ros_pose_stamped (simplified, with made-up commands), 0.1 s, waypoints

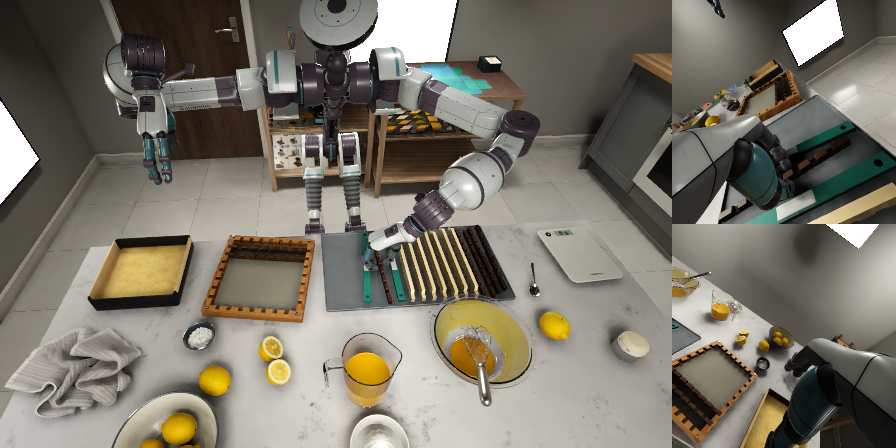R 573 -475 364, 0 -1 -100, 100 0 0, 119, tips 21 -14 152, 30 130 154, 6 130 155. L 682 76 26, 0 -3 -100, -2 100 -3, 15, tips 22 -40 153, 30 -75 155, 5 -75 154. Base. Camera 1414 -140 913, -71 8 -70, 10 99 0
right_pose: {position: {x: 0.5726, y: -0.4753, z: 0.3637}, orientation: {x: 0.707, y: 0.707, z: -0.001, w: 0.004}}
right_gripper: {position: 0.1190}
right_thumb: {thumb_x: 0.0213, thumb_y: -0.0136, thumb_z: 0.1519}
right_index: {index_x: 0.0299, index_y: 0.1296, index_z: 0.1536}
right_middle: {middle_x: 0.0057, middle_y: 0.1303, middle_z: 0.1545}
left_pose: {position: {x: 0.6820, y: 0.0764, z: 0.0257}, orientation: {x: -0.012, y: 1.000, z: -0.013, w: 0.001}}
left_gripper: {position: 0.0147}
left_thumb: {thumb_x: 0.0215, thumb_y: -0.0403, thumb_z: 0.1529}
left_index: {index_x: 0.0302, index_y: -0.0754, index_z: 0.1546}
left_middle: {middle_x: 0.0054, middle_y: -0.0754, middle_z: 0.1542}
base: {forward: 0.0000, left: 0.0000, turn_left: 0.000}

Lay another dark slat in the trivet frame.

right_pose: {position: {x: 0.5727, y: -0.4753, z: 0.3636}, orientation: {x: 0.707, y: 0.707, z: 0.000, w: 0.000}}
left_pose: {position: {x: 0.6823, y: 0.0765, z: 0.0262}, orientation: {x: -0.012, y: 1.000, z: -0.013, w: 0.001}}
left_thumb: {thumb_x: 0.0208, thumb_y: -0.0400, thumb_z: 0.1530}
left_index: {index_x: 0.0303, index_y: -0.0755, index_z: 0.1546}
left_middle: {middle_x: 0.0054, middle_y: -0.0749, middle_z: 0.1542}
base: {forward: 0.0002, left: 0.0003, turn_left: 0.001}
